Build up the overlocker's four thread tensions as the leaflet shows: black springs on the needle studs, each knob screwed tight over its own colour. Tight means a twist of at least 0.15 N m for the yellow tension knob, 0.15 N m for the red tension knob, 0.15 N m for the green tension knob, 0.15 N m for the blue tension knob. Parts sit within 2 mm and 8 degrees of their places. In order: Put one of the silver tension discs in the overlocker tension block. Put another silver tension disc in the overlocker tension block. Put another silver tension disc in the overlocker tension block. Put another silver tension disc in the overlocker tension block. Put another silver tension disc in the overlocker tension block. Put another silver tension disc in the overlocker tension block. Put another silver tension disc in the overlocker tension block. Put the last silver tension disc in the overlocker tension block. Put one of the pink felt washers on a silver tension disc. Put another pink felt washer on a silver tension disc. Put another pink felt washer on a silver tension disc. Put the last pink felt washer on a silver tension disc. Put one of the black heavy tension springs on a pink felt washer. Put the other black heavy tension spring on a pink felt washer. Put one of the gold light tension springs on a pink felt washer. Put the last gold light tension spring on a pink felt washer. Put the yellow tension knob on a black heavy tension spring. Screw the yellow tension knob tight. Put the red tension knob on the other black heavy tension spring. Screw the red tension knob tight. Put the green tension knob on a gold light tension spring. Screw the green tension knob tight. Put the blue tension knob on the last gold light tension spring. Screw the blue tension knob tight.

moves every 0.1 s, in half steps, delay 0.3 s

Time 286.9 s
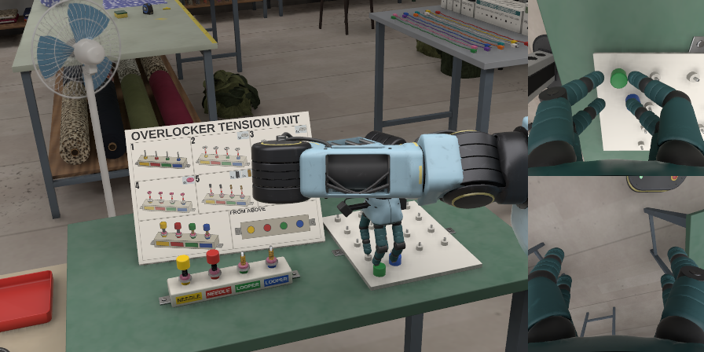C525 R708626537500600500400500502112t519434631i519566631m481566631r481434631e747571472 L550680531499600500474500597025t519521631i519479631m481479631r481521631e502606474

hold
L499500498
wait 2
L500514500
L500528503500500497500
L500540503
L500542503t500494500i500506500m500505500r500494500
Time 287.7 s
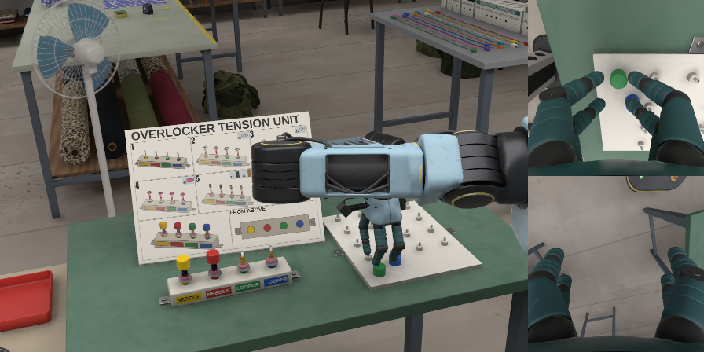C525 R708626537500600500400500502112t519434631i519566631m481566631r481434631e747571472 L550680531499600500474500597025t519521631i519479631m481479631r481521631e502606474

L500534500
L500524500t500494500i500506500m500505500
Lt500494500i500506500m500505500r500494500
L500504497t500494500i500506500m500505500r500494500
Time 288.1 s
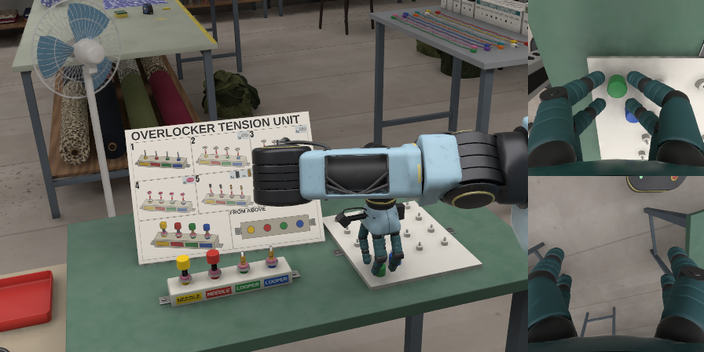C525 R708626538500600500400500502112t519434631i519566631m481566631r481434631e747571472 L550687532501600500474500597018t519517631i519482631m481482631r481517631e502609476

Lt500494500i500506500m500505500r500494500
Lt500494500i500506500m500505500r500494500
Lt500494500i500506500m500505500r500494500
Li500505500m500505500r500495500
